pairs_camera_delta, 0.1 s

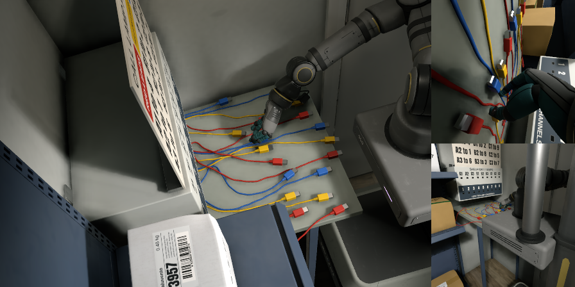R 104 -27 1220, -55 33 77, -18 85 -49, 14, tips 13 20 105, 12 58 105, 6 36 62. Base. Camera 1883, -17 -52 -84

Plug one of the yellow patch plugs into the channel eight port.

position x=-7 y=-13 z=-12 rotation rx=+0.9 ry=+5.4 rz=+1.2 grip=-1 thumb thumb_x=+1 thumb_y=+0 thumb_z=+0 index index_x=+0 index_y=-1 index_z=+0 middle middle_x=-1 middle_y=+0 middle_z=+0 | base forward=+0 left=+0 turn_left=+0.0
